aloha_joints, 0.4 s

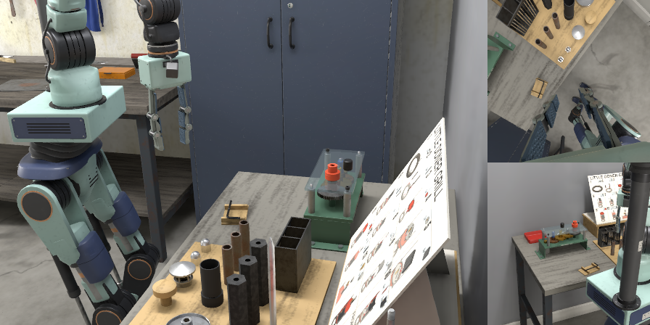R joints 43 15 8 118 -3 47 14, 353 -244 256, 0 -1 -100, -74 -67 1, 50. Torso joints 417. Base. Camera 694 -1372 672, -15 91 -38, 99 14 -5
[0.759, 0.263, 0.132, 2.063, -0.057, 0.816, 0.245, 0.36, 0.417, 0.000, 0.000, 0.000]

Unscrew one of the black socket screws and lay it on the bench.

[0.503, 0.246, 0.109, 2.087, -0.038, 0.817, 0.967, 0.14, 0.417, 0.000, 0.000, 0.000]
